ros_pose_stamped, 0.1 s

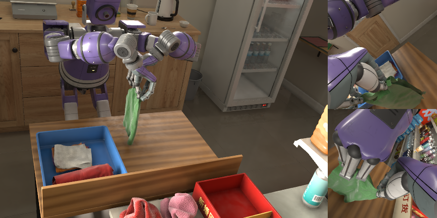R 578 60 273, 8 -10 -99, 1 99 -10, 0, tips 15 40 125, 19 53 126, 4 49 126, -13 47 122. L 488 63 276, 9 -10 -99, 1 99 -10, 0, tips 12 -37 125, 17 -50 125, 4 -52 126, -12 -47 122. Base. Camera 1634 -404 927, -75 41 -52, 39 91 16
right_pose: {position: {x: 0.5776, y: 0.0601, z: 0.2727}, orientation: {x: 0.003, y: 0.998, z: -0.051, w: 0.041}}
right_gripper: {position: 0.0000}
right_thumb: {thumb_x: 0.0149, thumb_y: 0.0395, thumb_z: 0.1254}
right_index: {index_x: 0.0195, index_y: 0.0525, index_z: 0.1262}
right_middle: {middle_x: 0.0042, middle_y: 0.0490, middle_z: 0.1262}
right_ring: {ring_x: -0.0129, ring_y: 0.0467, ring_z: 0.1219}
left_pose: {position: {x: 0.4876, y: 0.0633, z: 0.2764}, orientation: {x: 0.003, y: 0.998, z: -0.051, w: 0.044}}
left_gripper: {position: 0.0000}
left_thumb: {thumb_x: 0.0118, thumb_y: -0.0367, thumb_z: 0.1254}
left_index: {index_x: 0.0170, index_y: -0.0505, index_z: 0.1254}
left_middle: {middle_x: 0.0042, middle_y: -0.0519, middle_z: 0.1260}
left_ring: {ring_x: -0.0124, ring_y: -0.0472, ring_z: 0.1217}
base: {forward: 0.0000, left: 0.0000, turn_left: 0.000}

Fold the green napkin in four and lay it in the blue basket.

right_pose: {position: {x: 0.5804, y: 0.0452, z: 0.2907}, orientation: {x: 0.004, y: 0.998, z: -0.052, w: 0.041}}
right_thumb: {thumb_x: 0.0172, thumb_y: 0.0632, thumb_z: 0.1156}
right_index: {index_x: 0.0195, index_y: 0.0380, index_z: 0.1208}
right_middle: {middle_x: 0.0048, middle_y: 0.0410, middle_z: 0.1221}
right_ring: {ring_x: -0.0128, ring_y: 0.0474, ring_z: 0.1211}
left_pose: {position: {x: 0.4896, y: 0.0481, z: 0.2954}, orientation: {x: 0.004, y: 0.998, z: -0.052, w: 0.045}}
left_thumb: {thumb_x: 0.0172, thumb_y: -0.0630, thumb_z: 0.1151}
left_index: {index_x: 0.0192, index_y: -0.0364, index_z: 0.1197}
left_middle: {middle_x: 0.0047, middle_y: -0.0435, middle_z: 0.1219}
left_ring: {ring_x: -0.0124, ring_y: -0.0471, ring_z: 0.1217}
base: {forward: 0.0000, left: 0.0001, turn_left: 0.000}
